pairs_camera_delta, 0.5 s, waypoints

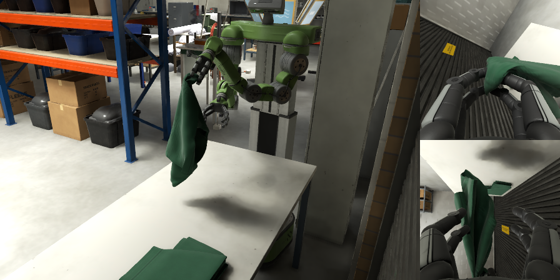R 18 -91 1692, -26 76 -60, 96 13 -25, 82, tips 18 -49 147, 18 49 147, -18 49 147, -18 -49 147. L -60 -256 1409, -30 69 -66, -33 57 75, 1, tips 18 10 144, 18 -7 144, -18 -9 144, -18 6 142. Base. Camera 1702, 1 -91 -41

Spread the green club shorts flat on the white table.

R: position x=-20 y=-7 z=-26 rotation rx=-5.2 ry=+2.6 rz=+3.1 grip=+3 thumb thumb_x=+0 thumb_y=-1 thumb_z=+0 index index_x=+0 index_y=+2 index_z=+0 middle middle_x=+0 middle_y=+2 middle_z=+0 ring ring_x=+0 ring_y=-2 ring_z=+0 | L: position x=-20 y=-3 z=-8 rotation rx=+0.0 ry=-6.7 rz=-2.7 grip=-1 thumb thumb_x=+0 thumb_y=-23 thumb_z=-14 index index_x=+0 index_y=+34 index_z=-23 middle middle_x=+0 middle_y=+34 middle_z=-23 ring ring_x=+0 ring_y=-31 ring_z=-20
